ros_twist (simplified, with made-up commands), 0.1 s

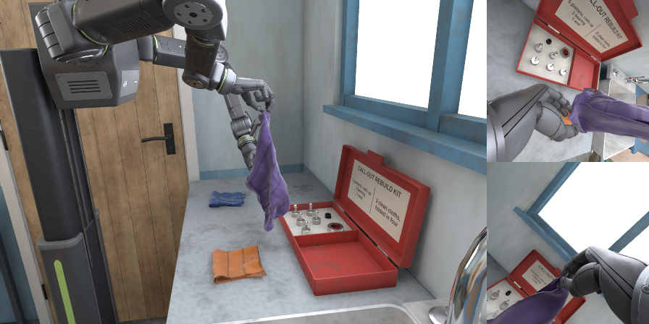R 481 -71 399, 46 7 -88, 87 13 47, 0, tips 14 38 102, 19 49 104, 5 48 104, -9 36 47, -18 35 43. L 456 -8 215, -27 -95 -13, -59 5 81, 22, tips 13 -23 104, 17 -57 105, 3 -57 105, -10 -55 103, -23 -57 92. Base. Camera 348 -926 514, 8 96 -28, 99 -9 -5

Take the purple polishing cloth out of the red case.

right_twist: {linear: {x: 0.000, y: 0.000, z: 0.000}, angular: {x: 0.00, y: 0.00, z: 0.00}}
right_gripper: {position: 0.000}
right_thumb: {thumb_x: 0.000, thumb_y: 0.000, thumb_z: 0.000}
right_index: {index_x: 0.000, index_y: 0.000, index_z: 0.000}
right_middle: {middle_x: 0.000, middle_y: 0.000, middle_z: 0.000}
right_ring: {ring_x: 0.000, ring_y: 0.000, ring_z: 0.000}
right_little: {little_x: 0.000, little_y: 0.000, little_z: 0.000}
left_twist: {linear: {x: 0.005, y: -0.005, z: 0.003}, angular: {x: 0.00, y: 0.00, z: 0.00}}
left_gripper: {position: 0.016}
left_thumb: {thumb_x: 0.001, thumb_y: -0.020, thumb_z: 0.000}
left_index: {index_x: 0.000, index_y: 0.017, index_z: 0.000}
left_middle: {middle_x: 0.000, middle_y: 0.015, middle_z: 0.000}
left_ring: {ring_x: 0.000, ring_y: 0.000, ring_z: 0.000}
left_little: {little_x: 0.000, little_y: 0.000, little_z: 0.000}
cmd_vel: {linear: {x: 0.000, y: 0.000}, angular: {z: 0.00}}
